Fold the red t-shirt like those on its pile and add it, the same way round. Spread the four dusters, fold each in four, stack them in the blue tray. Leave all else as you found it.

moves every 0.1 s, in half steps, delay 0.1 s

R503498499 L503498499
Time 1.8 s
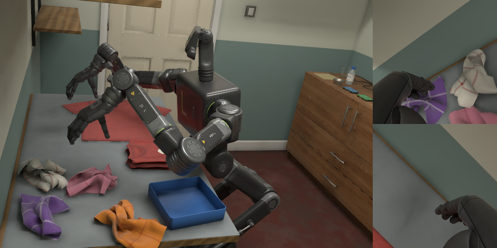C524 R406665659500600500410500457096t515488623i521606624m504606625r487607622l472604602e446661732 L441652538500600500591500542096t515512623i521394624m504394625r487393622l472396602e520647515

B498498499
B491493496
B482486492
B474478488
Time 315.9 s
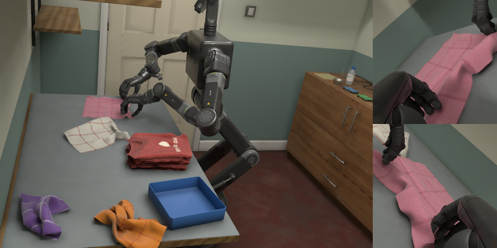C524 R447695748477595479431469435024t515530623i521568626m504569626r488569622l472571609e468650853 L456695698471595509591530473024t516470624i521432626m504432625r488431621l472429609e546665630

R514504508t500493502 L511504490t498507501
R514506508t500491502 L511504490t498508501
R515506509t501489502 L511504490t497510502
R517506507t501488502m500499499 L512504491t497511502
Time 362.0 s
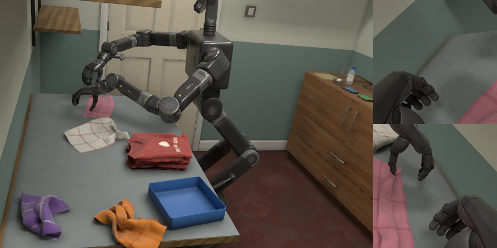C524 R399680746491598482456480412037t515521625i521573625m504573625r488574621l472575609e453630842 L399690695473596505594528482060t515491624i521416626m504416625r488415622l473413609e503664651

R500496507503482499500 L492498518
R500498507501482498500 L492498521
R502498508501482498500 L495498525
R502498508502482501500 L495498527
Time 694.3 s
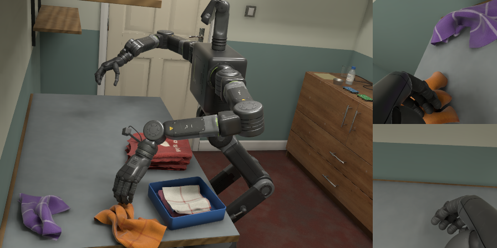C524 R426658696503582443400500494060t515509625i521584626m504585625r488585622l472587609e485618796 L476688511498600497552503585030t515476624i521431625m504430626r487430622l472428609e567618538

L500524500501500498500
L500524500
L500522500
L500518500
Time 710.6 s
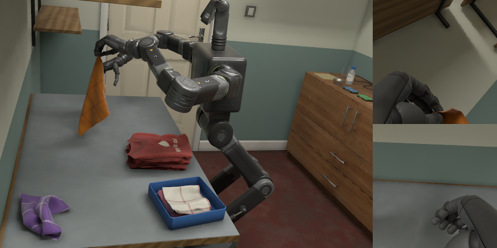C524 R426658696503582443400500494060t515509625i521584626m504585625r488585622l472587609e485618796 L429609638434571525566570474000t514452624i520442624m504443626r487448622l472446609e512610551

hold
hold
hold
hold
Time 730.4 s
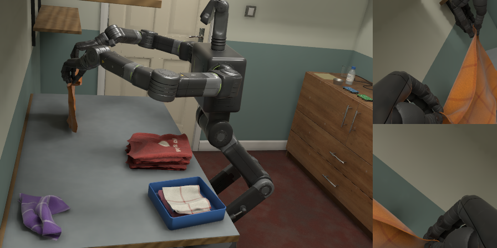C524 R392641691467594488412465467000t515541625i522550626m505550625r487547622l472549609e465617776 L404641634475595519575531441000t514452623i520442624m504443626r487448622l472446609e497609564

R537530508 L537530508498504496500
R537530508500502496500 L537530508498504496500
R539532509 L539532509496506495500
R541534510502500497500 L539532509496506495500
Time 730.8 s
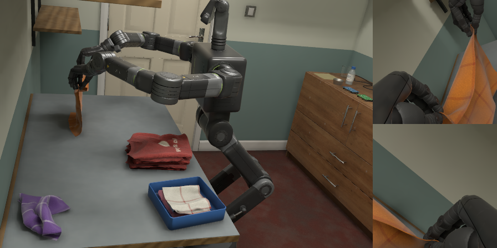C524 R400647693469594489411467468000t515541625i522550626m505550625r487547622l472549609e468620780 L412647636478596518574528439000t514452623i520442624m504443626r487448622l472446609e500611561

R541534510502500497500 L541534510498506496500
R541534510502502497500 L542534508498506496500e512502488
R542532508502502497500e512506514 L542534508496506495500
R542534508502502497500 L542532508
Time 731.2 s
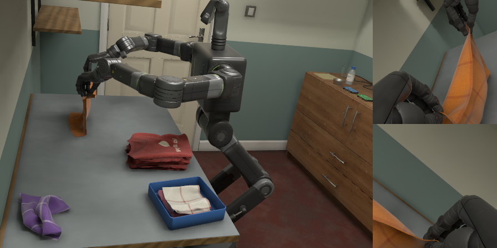C524 R408655695471595490410469468000t515541625i522550626m505550625r487547622l472549609e471623783 L420655638482597517572525435000t514452623i520442624m504443626r487448622l472446609e502611559

R541534510502502497500 L541534510498504496500
R543538509500502496500 L542538511496506495500
R542536511500502496500 L541536510496506495500
R541534510 L541534510497506498500
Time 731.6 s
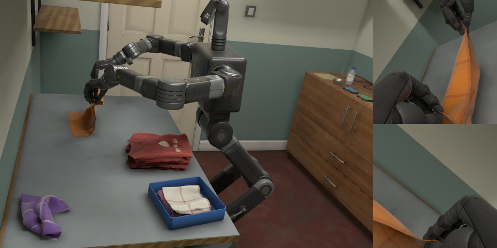C524 R416662697473596491409472469000t515541625i522550626m505550625r487547622l472549609e474625786 L428662640485598515570521432000t514452623i520442624m504443626r487448622l472446609e504613557

R541534510502502497500 L542534508497506498500
R542534508 L542536508497506498500
R540534507501502498500 L541534510499506497500
R539534509502502497500 L539532509499506497500
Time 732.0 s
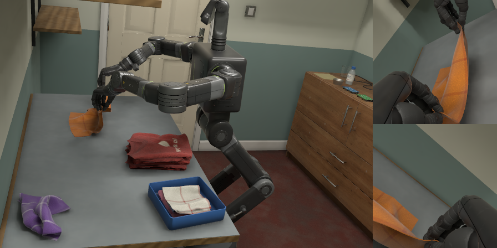C524 R424670699475596492408474470000t515541625i522550626m505550625r487547622l472549609e477627788 L436670641487598513568518429000t514452623i520442624m504443626r487448622l472446609e505617556

R539534509 L539532509498504496500
R539532509 L537532508497504498500
R539532509501502498500 L537534508497506498500
R536530510e509502508 L535532507498506499500
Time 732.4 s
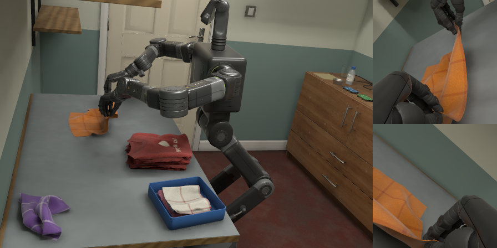C524 R432677701476597493408475471000t515541625i522550626m505550625r487547622l472549609e480630790 L443677643490599512566516426000t514452623i520442624m504443626r487448622l472446609e507620555

R534530509502502497500e507504504 L535530507498504499500
R531528507 L533528508498504496500
R529528506 L529526506497504498500e503510499
R528528507501502498500 L529526506498504499500e503508499
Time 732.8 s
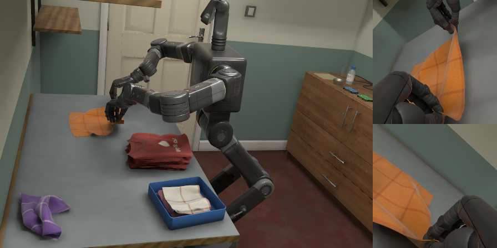C524 R438683703478597494407477472000t515541625i522550626m505550625r487547622l472549609e481631791 L450683645491599511564514424000t514452623i520442624m504443626r487448622l472446609e508623555

R528524507 L526524504498504499500
R525522505501502498500 L523524504498504499500
R522522506499502497500 L523522504498504499500
R520518505 L520518505
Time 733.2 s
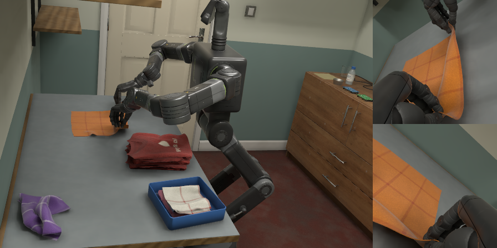C524 R443688704479598494406478473000t515541625i522551626m505550625r487547622l472549609e483633792 L454688646492599510562512422000t514451623i520442624m504443626r487448622l472446609e508625554

R512510503 L511510502500502500500
hold
hold
L501498498
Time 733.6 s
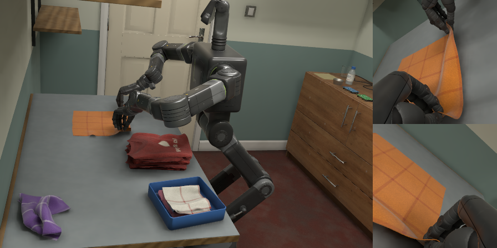C524 R445691705480598494406479473000t515541625i522551626m505550625r487547622l472549609e484634792 L457691646493599509561512421000t514451623i520442624m504443626r487448622l472446609e508627554

hold
hold
R504502500 L504502498
R504504500503500499500 L504504498
R507506500 L506506497500502500500
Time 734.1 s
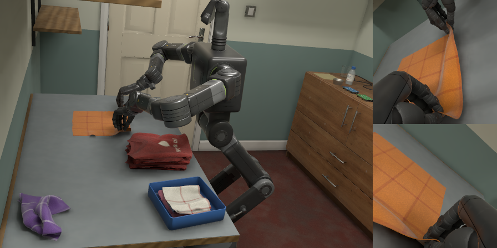C524 R446691705480598494406479473000t515541625i522551626m505550625r487547622l472549609e484634792 L457691646493599509561512421000t514451623i520442624m504443626r487448622l472446609e509627554

R505506499 L505506496
R507506500 L505506496
R504506500 L505506496
R504504500
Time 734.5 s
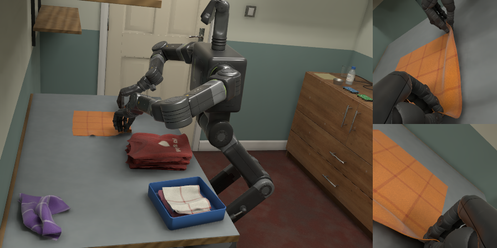C524 R447693705480598495406479473000t515541625i522551626m505551625r487547622l472549609e484635792 L458693645493599509560512421000t514451623i520442624m504443626r487448622l472446609e510628554

hold
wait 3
Rt502519492i497488495m500496498r500502500l500502500 Lt503489495i500506498m500505497r500498500l500498500
Rt501505497i499502500m499506500r499511501l498510501 Lt502503499i500498500m500498498r500491500l499493500
Rt500487499i499515500m499516500r499521500l499523501 Lt501520501i500490501m500489499r500487500l500484500
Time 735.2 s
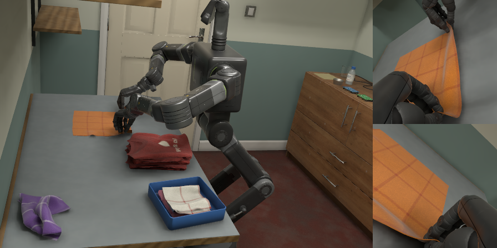C524 R447693705480598495406479473000t515541625i521551626m504551625r487548622l472550609e484636792 L458693645493599509560512421000t514452623i521442624m503442626r487446622l472445609e510628554

Rt501481500i500520500m500520501r500521500l501522500 Lt501526501i500487501m501487500r500484500
Rt501479500i500520500m500514500 Lt500524501i500489501m500488501r500488500
Rt500489500i500510499m500507500r501507500 Lt500512500m500495500l501494500
Rt500497500i500502499
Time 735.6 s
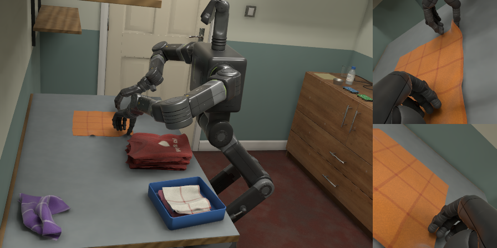C524 R447693705480598495406479473033t515523624i521571626m504570626r487570622l472573610e484636792 L458693645493599509560512421033t515477624i521429625m504429626r487429622l472430609e510628554

hold
Lt500499500
Lt500499500
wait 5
L502500501
hold
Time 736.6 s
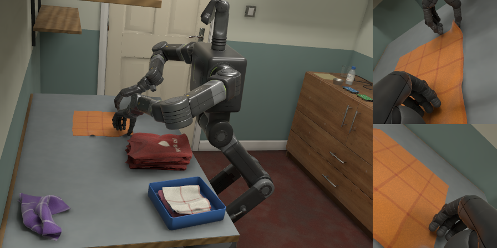C524 R447693705480598495406479473034t515522624i521571625m504571626r488572622l473573610e484636792 L458693645493599509560512421034t515478624i521428626m504429625r487428622l473426610e510628554

L500498500
hold
hold
R503498499502502492500 L501496498502502501500
R506496501505502484500 L502494497
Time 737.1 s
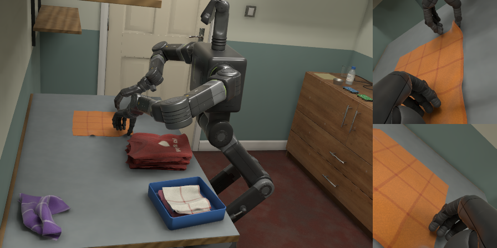C524 R447693705480598495406480473034t515522624i521571625m504571626r488572622l473573610e484636792 L458693645493599509560512421034t515478624i521428626m504429625r487428622l473426610e510628554

R506492501505500480500 L503490495
R503484499506500478500 L503484495
R498468499507500476500 L502470497500490500500
R495454497506500478500 L501460498500480500500
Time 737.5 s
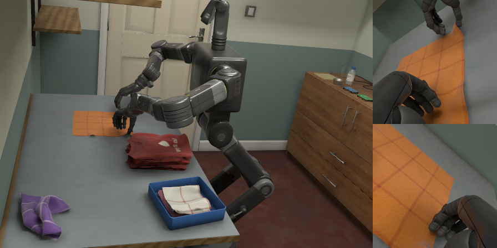C524 R448690706497600500404497473034t515522624i521571625m504571626r488572622l473573610e481632791 L458690645492599510561513422034t515478624i521428626m504429625r487428622l473426610e511626553

R487456495 L496462500502474501500
R481466493499498502500 L488472500502470501500
R471478490496498507500 L479478499503466502500
R463484488495498509500e491492495 L469482501503466502500
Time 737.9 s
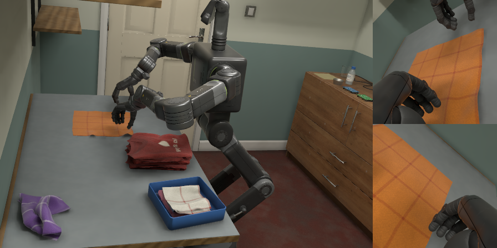C524 R444683704500600499404500472034t515522624i521571625m504571626r488572622l473573610e479629790 L456684645490599510576514436034t515478624i521428626m504429625r487428622l473426610e511628553

R459488487497500510500 L465486500503466502500
R459490487497498510500 L463492499503464502500e478510517
R463494488495498509500 L467496497503464502500e479514520
R466498487495498509500 L468498495501464503500i500501500
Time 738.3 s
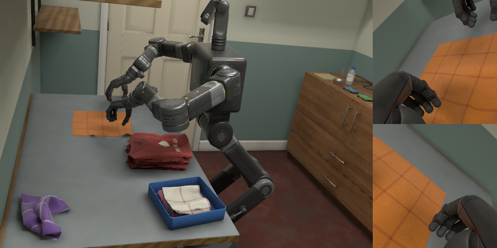C524 R435682702494600497404493471034t515522624i521571625m504571626r488572622l473573610e477629788 L448682645486599509589516457034t515478624i521428626m504429625r487428622l473426610e507631556

R469502489496498507500 L473502495501466503500
R471502490496498507500 L474502496501466503500
R474504489496498507500 L474506496503466502500
R476508490496498507500 L474508496503466502500
